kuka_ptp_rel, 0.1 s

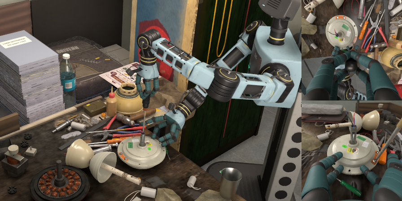R joints 42 -14 -68 75 3 -50 126, 492 276 73, 61 62 -49, 71 -70 0, 97, tips 19 -28 131, 19 85 120, -19 28 131, -19 -28 131. L joints 108 37 -93 71 100 -105 161, 548 241 246, -3 3 -100, 60 -80 -4, 0, tips 19 3 129, 19 -6 131, -19 -4 131, -19 5 130. Torso joints 495. Camera 524 1727 1172, 0 -84 -54, -100 -5 7

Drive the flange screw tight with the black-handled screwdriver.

R: GRIP(97.9)
L: PTP_REL {A1 0.36, A2 1.31, A3 -0.12, A4 2.85, A5 -0.30, A6 0.84, A7 1.41}
